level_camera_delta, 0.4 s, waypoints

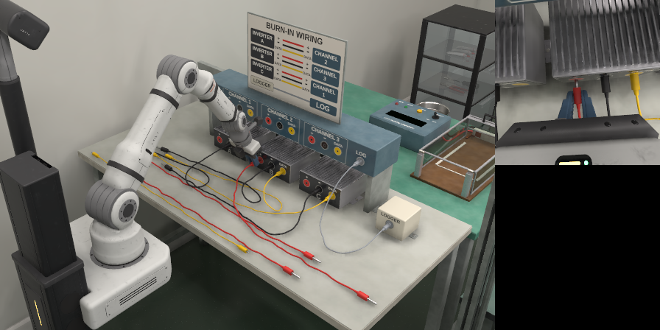R 16 1122 1823, 30 90 31, 71 0 -71, 14. Camera 1173, 0 53 85, 100 1 0

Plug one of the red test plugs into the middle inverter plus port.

R513499514501500499486
